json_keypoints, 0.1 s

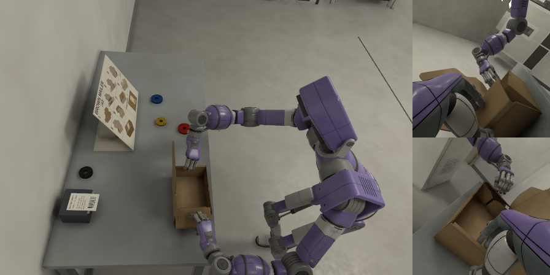R 600 -129 868, 21 1 -98, -5 100 0, 42, tips 15 19 124, 22 75 126, 4 75 126, -12 75 121. L 571 164 864, 40 -60 -69, -3 74 -67, 41, tips 15 -19 124, 21 -75 126, 4 -75 125, -13 -76 121. Base. Camera 684 690 2054, -11 -63 -77, -99 4 11
{"right": {"points": [574.6, -130.0, 985.0, 601.5, -160.0, 867.8, 598.7, -98.5, 867.6], "thumb": [14.9, 18.5, 124.4], "index": [21.8, 75.1, 125.9], "middle": [4.0, 75.3, 125.5], "ring": [-12.4, 75.2, 121.3]}, "left": {"points": [522.9, 236.6, 947.0, 570.3, 187.3, 843.7, 572.3, 141.7, 884.7], "thumb": [14.8, -18.7, 124.2], "index": [20.8, -75.0, 125.6], "middle": [4.0, -75.1, 125.2], "ring": [-12.5, -75.8, 121.4]}, "base": [0.0, 0.0, 0.000]}

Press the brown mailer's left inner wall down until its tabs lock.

{"right": {"points": [574.6, -129.9, 985.1, 601.6, -160.0, 868.0, 598.7, -98.6, 867.7], "thumb": [14.9, 18.8, 124.7], "index": [22.0, 74.4, 126.0]}, "left": {"points": [524.4, 215.3, 945.9, 571.3, 166.7, 842.1, 573.4, 121.3, 882.0], "thumb": [14.9, -18.6, 124.2], "index": [20.8, -74.9, 125.7], "middle": [4.2, -74.7, 125.2]}}
